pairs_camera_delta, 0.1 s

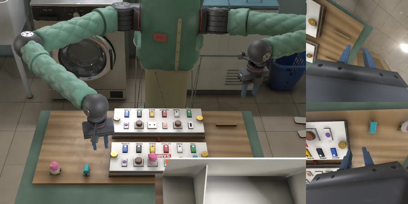R -200 165 1472, -1 73 69, -98 14 -17, 32. L 395 -38 1593, -2 73 68, 96 -18 23, 38. Base. Camera 1232, 2 -73 -68

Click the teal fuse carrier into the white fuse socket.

R: position x=-37 y=+41 z=-17 rotation rx=-0.1 ry=+6.0 rz=+5.7 | L: position x=+0 y=+0 z=+0 rotation rx=+0.0 ry=+0.1 rz=-0.1 | base forward=+0 left=+0 turn_left=+0.0
